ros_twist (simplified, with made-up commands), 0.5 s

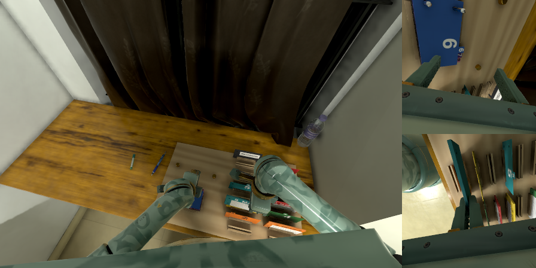R 249 -190 930, -6 3 -100, 94 -34 -7, 4. L 357 -2 853, 43 -21 -88, 81 -33 48, 96. Base. Camera 96 -7 1540, 60 -5 -80, -9 -100 0

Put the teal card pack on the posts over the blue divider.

right_twist: {linear: {x: 0.190, y: -0.002, z: 0.003}, angular: {x: 0.09, y: 0.19, z: -0.15}}
right_gripper: {position: 0.000}
left_twist: {linear: {x: 0.015, y: -0.071, z: 0.067}, angular: {x: -0.29, y: -0.64, z: -0.09}}
left_gripper: {position: 0.096}
cmd_vel: {linear: {x: 0.000, y: 0.000}, angular: {z: 0.000}}
